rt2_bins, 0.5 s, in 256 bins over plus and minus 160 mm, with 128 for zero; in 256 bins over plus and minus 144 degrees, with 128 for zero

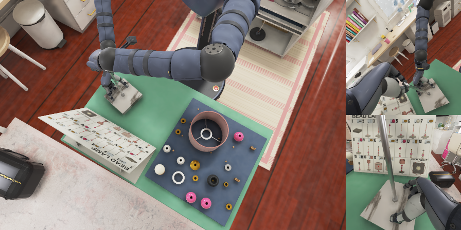R 552 34 41, -12 57 -81, 97 23 1, 57, tips 21 -3 125, 17 95 126, 6 43 73, -10 41 64, -21 39 58. L 544 56 304, 0 0 -100, -22 98 0, 0, tips 15 -36 125, 16 -57 127, 6 -44 74, -10 -40 66, -21 -39 60. Base. Camera 602 554 1081, -18 -24 -95, -80 60 0

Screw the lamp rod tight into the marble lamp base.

0 128 128 128 128 128 128 103 128 128 128 128 128 128 128 128 128 128 128 128 128 128 128 128 128 128 128 128 106 255 130 113 121 131 143 121 128 128 124 128 128 124 129 127 124 128 128 128
